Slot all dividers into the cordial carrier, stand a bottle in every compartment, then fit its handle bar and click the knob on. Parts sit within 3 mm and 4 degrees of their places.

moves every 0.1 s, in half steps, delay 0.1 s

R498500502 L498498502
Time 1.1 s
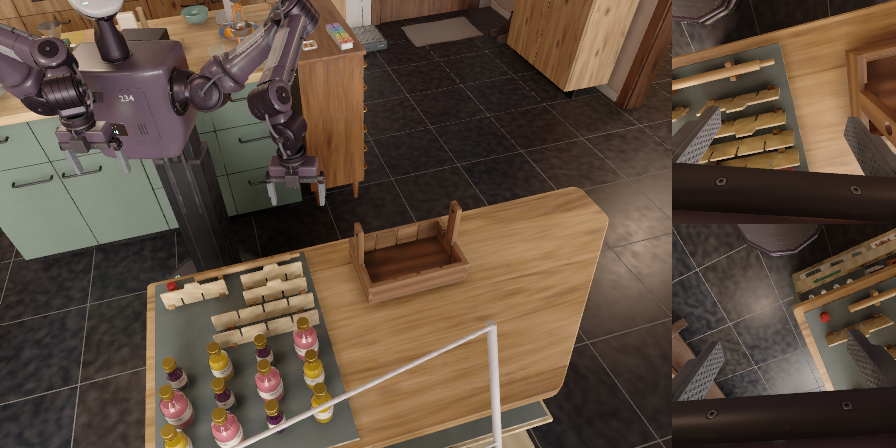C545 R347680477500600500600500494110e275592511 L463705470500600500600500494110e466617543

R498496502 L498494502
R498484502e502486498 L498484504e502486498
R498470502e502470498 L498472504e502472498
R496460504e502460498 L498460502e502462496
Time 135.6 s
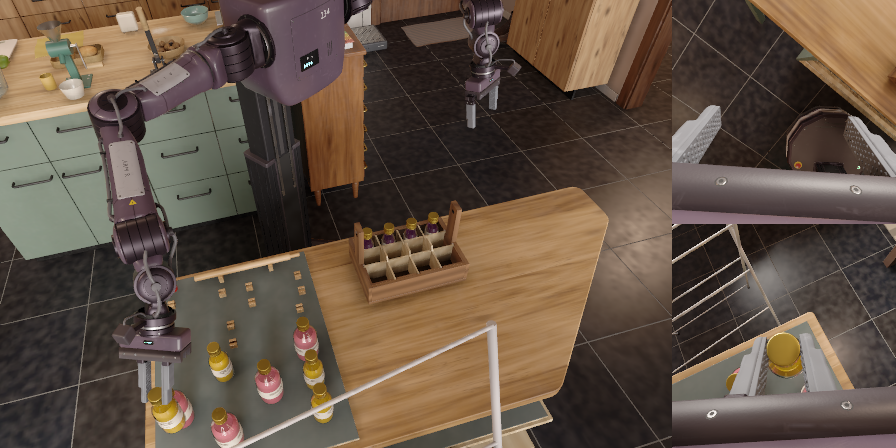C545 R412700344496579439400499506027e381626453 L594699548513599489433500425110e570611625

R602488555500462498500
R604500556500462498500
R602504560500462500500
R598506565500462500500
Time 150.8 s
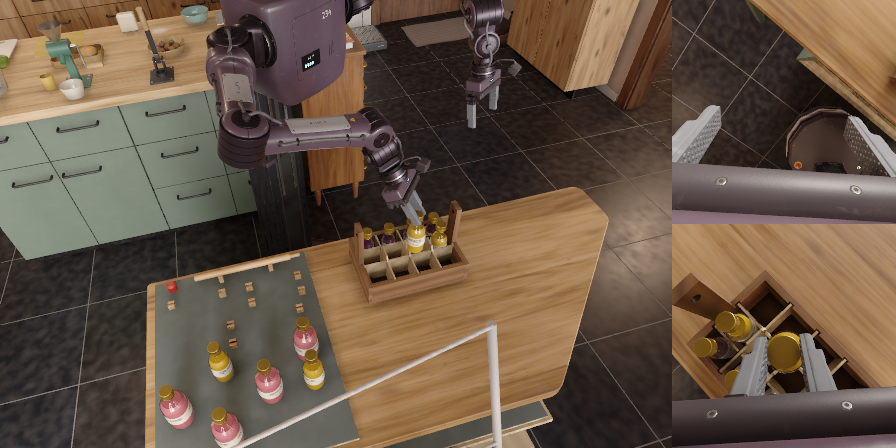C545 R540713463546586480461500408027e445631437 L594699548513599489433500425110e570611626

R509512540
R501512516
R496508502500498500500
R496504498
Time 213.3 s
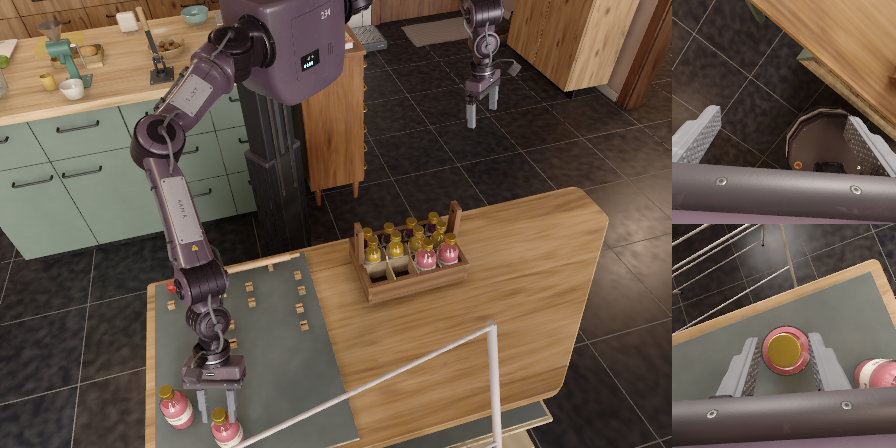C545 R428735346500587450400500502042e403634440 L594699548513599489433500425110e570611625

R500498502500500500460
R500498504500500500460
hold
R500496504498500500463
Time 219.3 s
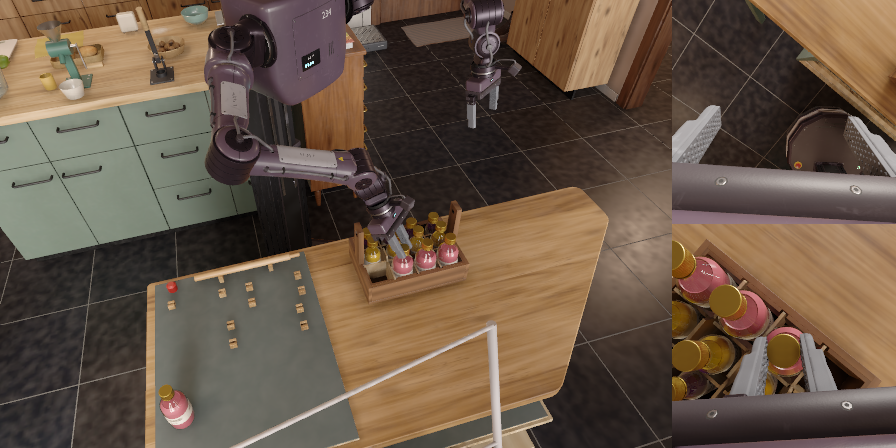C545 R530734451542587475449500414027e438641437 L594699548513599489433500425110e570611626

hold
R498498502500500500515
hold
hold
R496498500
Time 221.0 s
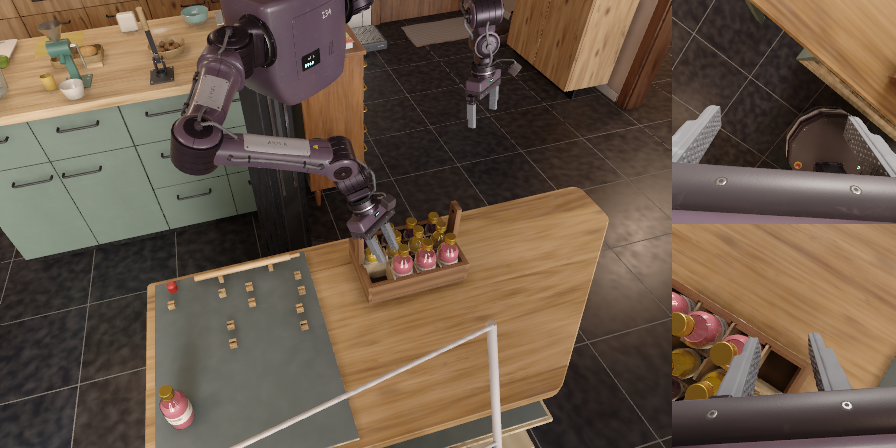C545 R514720433537587467434500425042e419632436 L594699548513599489433500425110e570611626

R417502425500524500500
R415502429500524500500
R414502433500524500500
R412502435498524500500
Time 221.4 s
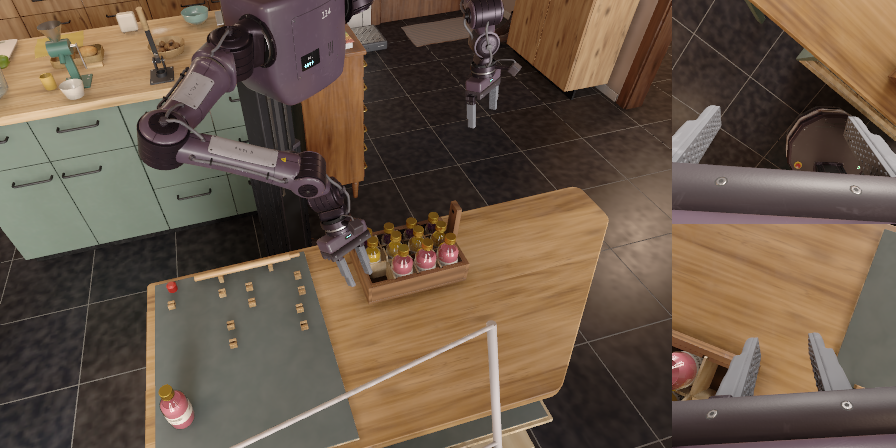C545 R498720418531587462423500437042e407631439 L594699548513599489433500425110e570611625

R410500437498524500500
R408500439500524500500
R406502443500524500500
R406502445500524500500
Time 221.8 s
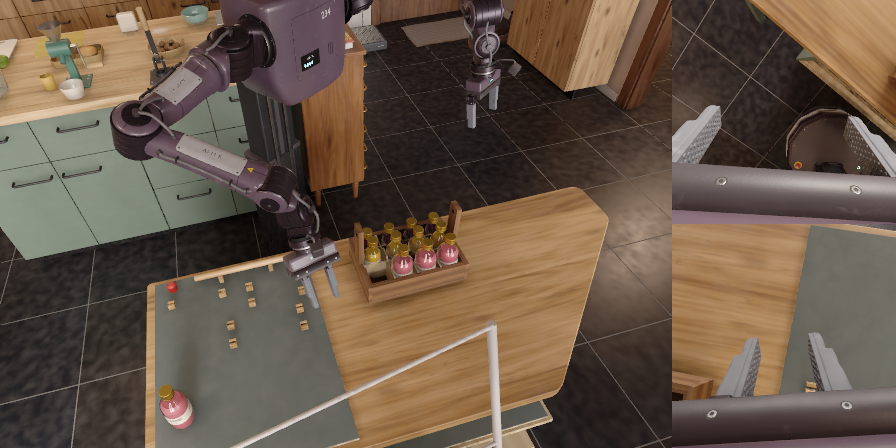C545 R478721404524587457412500452042e394629444 L594699548513599489433500425110e570611625

R404500447500524500500
R404500447498526500500
R404502449498526500500
R404502449500524500500
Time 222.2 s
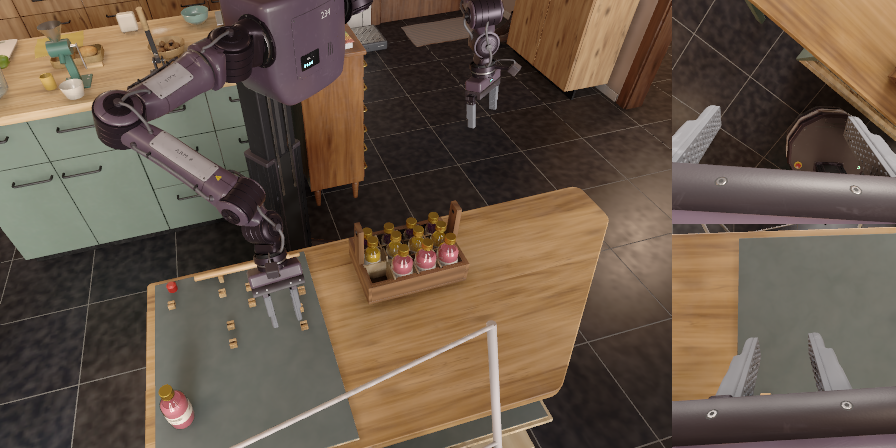C545 R455721390514587452404500472042e383626451 L594699548513599489433500425110e570611625

R404500449500524500500
R404500449500524500500e481498517
R402500449500524500500e486500512
R404500449498524500500e490500508
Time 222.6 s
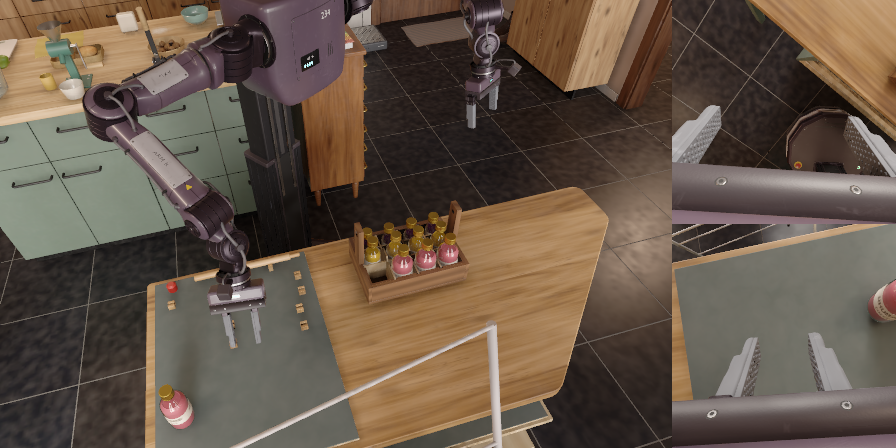C545 R434722378506587451401500490042e378625455 L594699548513599489433500425110e570611625

R402502451498524500500e496500504
R404500451500524500500e502502498
R404498451500524500500
R406500451500524502500
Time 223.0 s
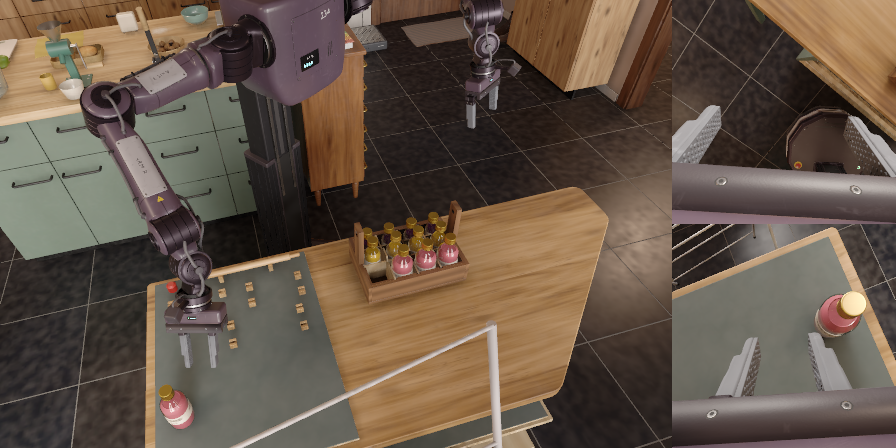C545 R412723367496587451400501508042e378625456 L594699548513599489433500425110e570611625

R416500457498522502500
R435498468498516500500
R457498483500510500500
R484496495
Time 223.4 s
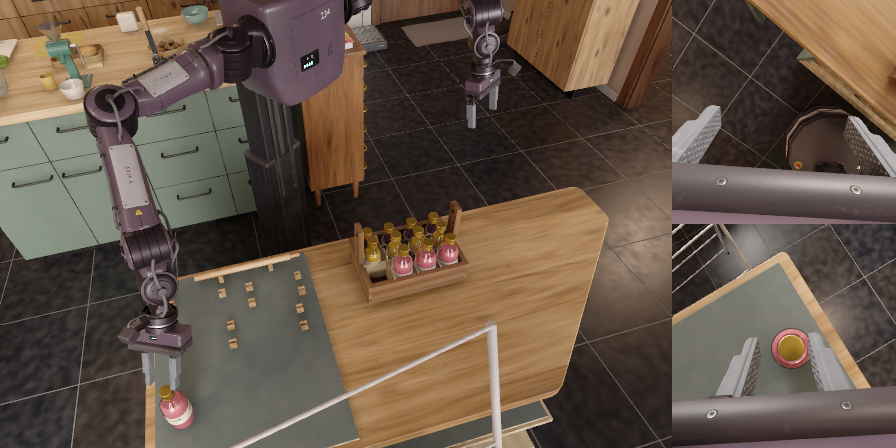C545 R398723359490587451402500520042e380625454 L594699548513599489433500425110e570611625

hold
hold
hold
hold
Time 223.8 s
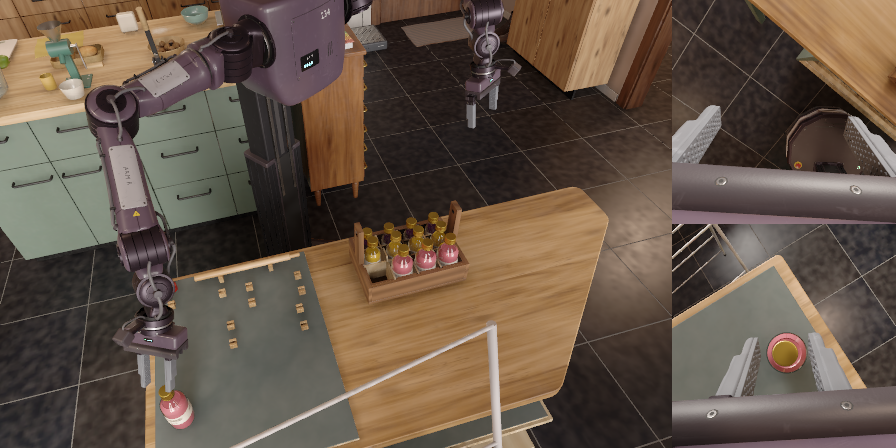C545 R398723358490587451402500521042e380625453 L594699548513599489433500425110e570611625

hold
R500498506
hold
R500498504
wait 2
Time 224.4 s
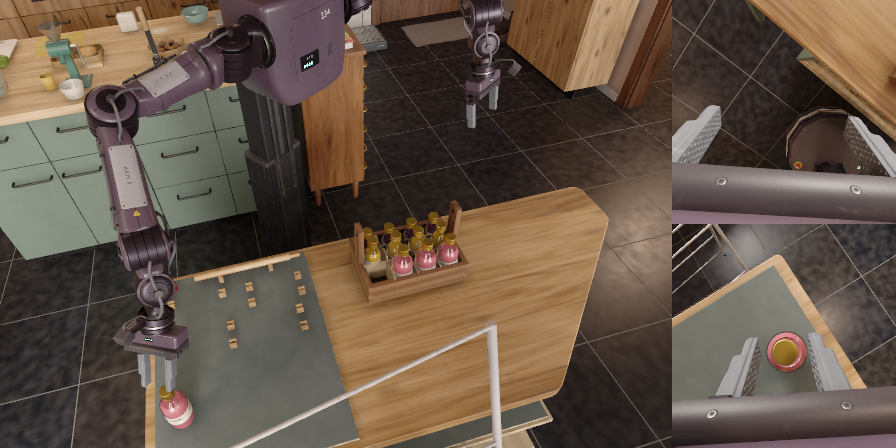C545 R398723359490587451402500521042e380625454 L594699548513599489433500425110e570611625

R502522504
R502546506
R500552504
R500546504
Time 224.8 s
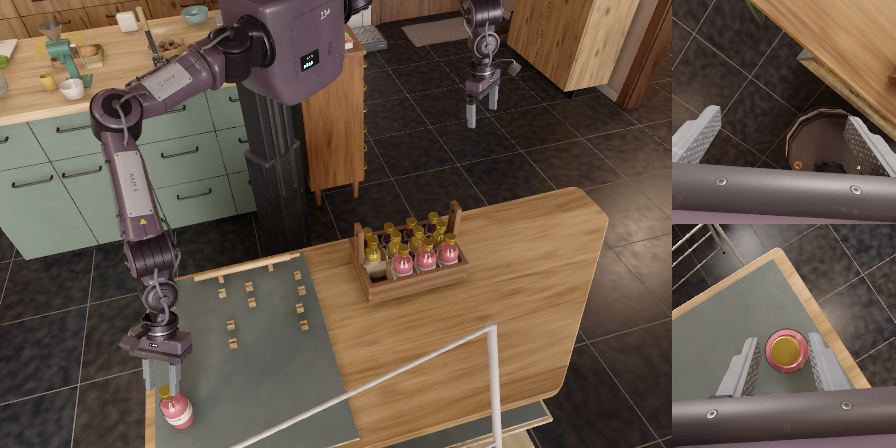C545 R398730359490587451402500521042e382626452 L594699548513599489433500425110e570611625

R500526504
hold
hold
hold
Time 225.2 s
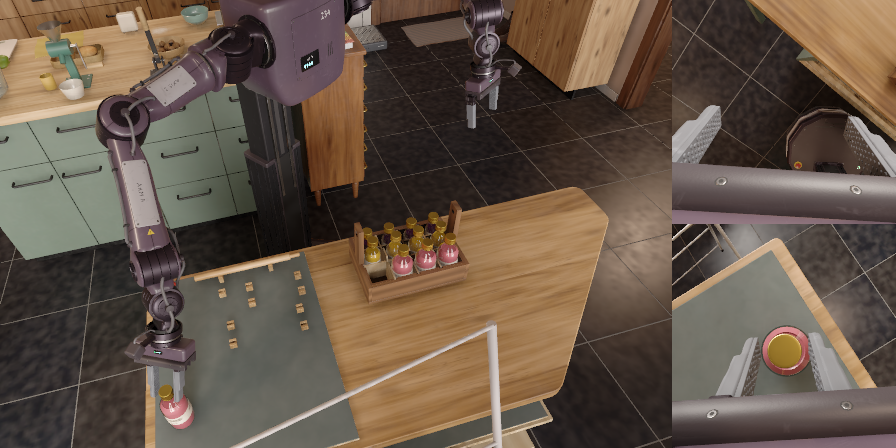C545 R398735359490587451402500521042e385628450 L594699548513599489433500425110e570611625

hold
R500498502498500500460
R500498502500500500460
R500498502500500500460
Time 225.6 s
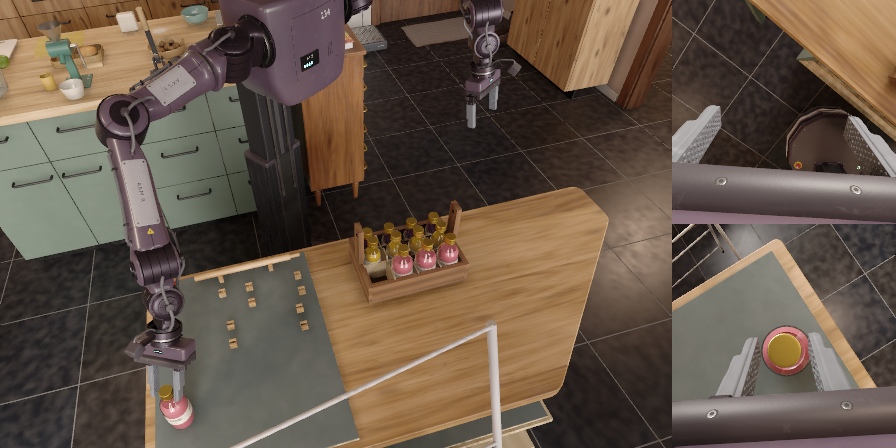C545 R398735359490587451402500521042e385628450 L594699548513599489433500425110e570611625

hold
hold
R498496504500500500469
hold
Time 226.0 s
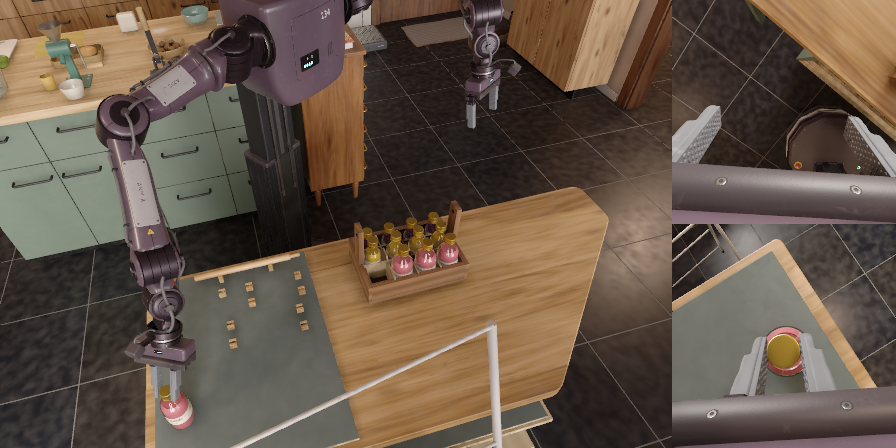C545 R398735359490587451402500521027e385628450 L594699548513599489433500425110e570611625

hold
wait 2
R500486504
R500466504
R510456504498498500500
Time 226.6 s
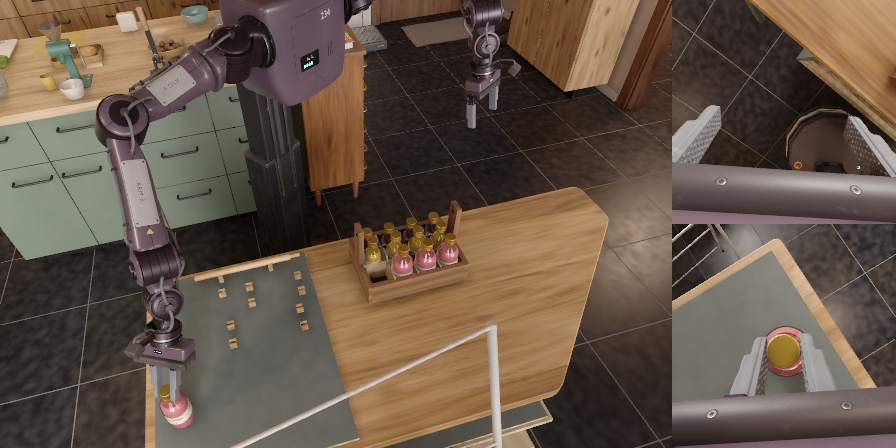C545 R398734359490587452402500521027e384627451 L594699548513599489433500425110e570611625

R524462511498490500500
R545474518500480500500
R565480522500472500500
R581484527500466500500
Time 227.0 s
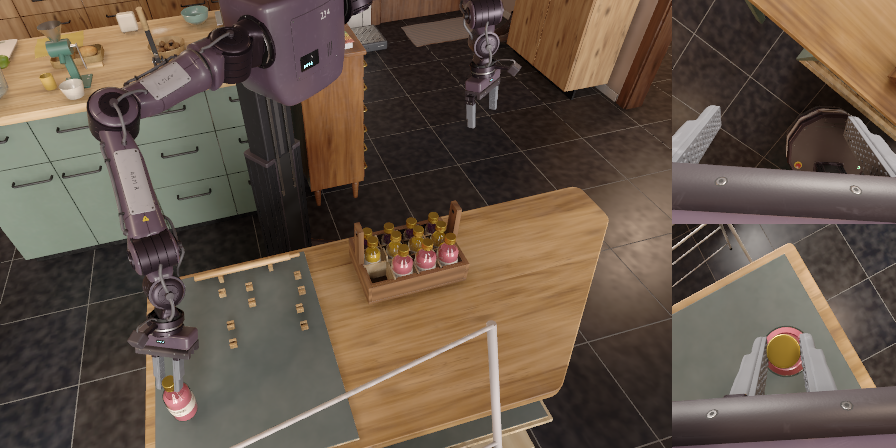C545 R405727361494587451401500510027e380625453 L594699548513599489433500425110e570611625

R585484529500462500500
R585486529500462498500
R583486531500464498500
R583486531498462500500
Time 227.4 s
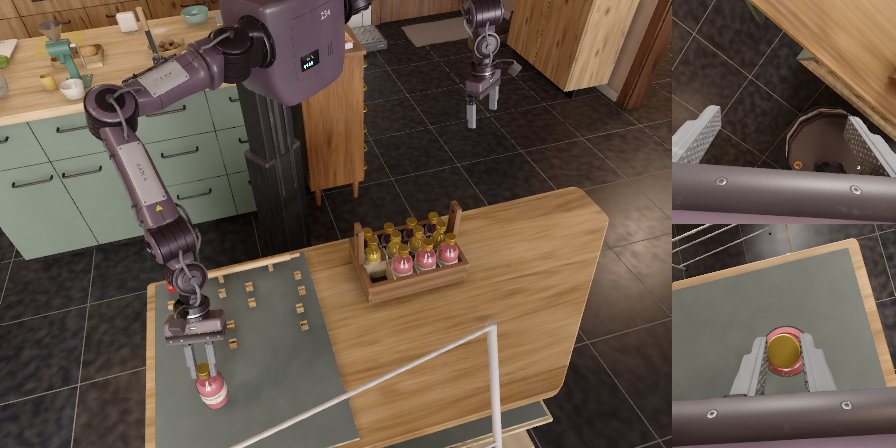C545 R424725367509587451402500482027e380625454 L594699548513599489433500425110e570611625

R583488531498462500500
R583488533500464500500
R583486533500464500500
R581486535500462498500
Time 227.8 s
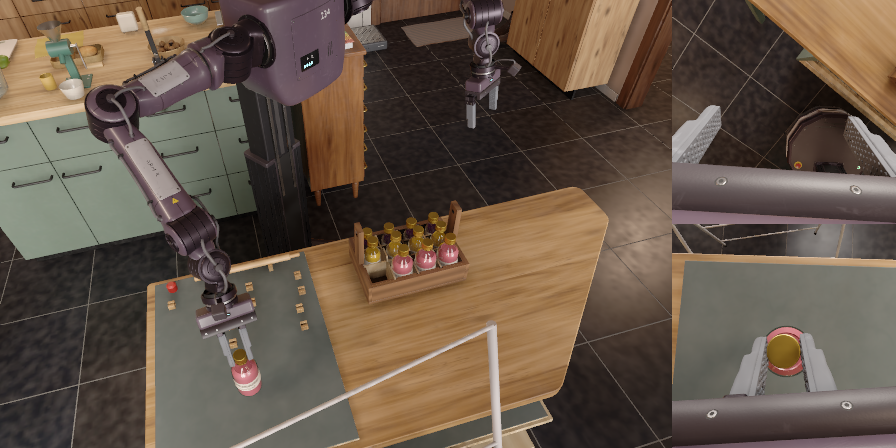C545 R442723374522587455410499455027e381625452 L594699548513599489433500425110e570611625

R581486537500462498500
R575488541500462500500
R574486543500464500500
R572486548500464500500
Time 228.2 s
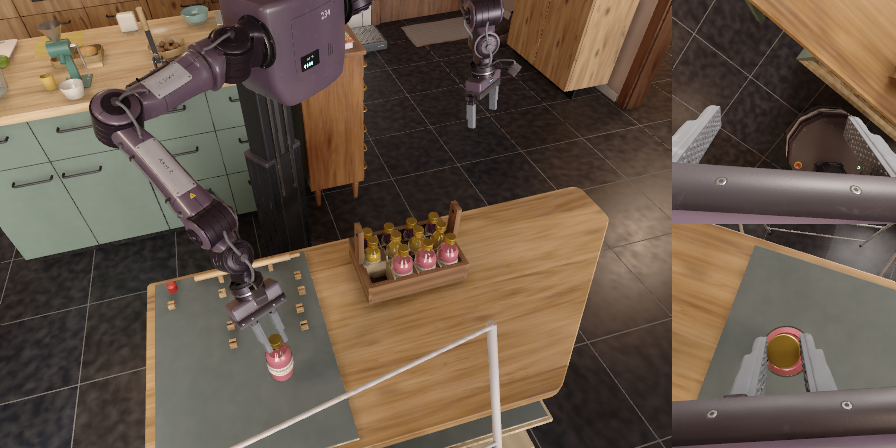C545 R457721380533587463425500434027e384626451 L594699548513599489433500425110e570611625

R570486552500462498500
R566486556498462498500
R562488560500464500500
R560486562500464500500e524500485 Le500500494
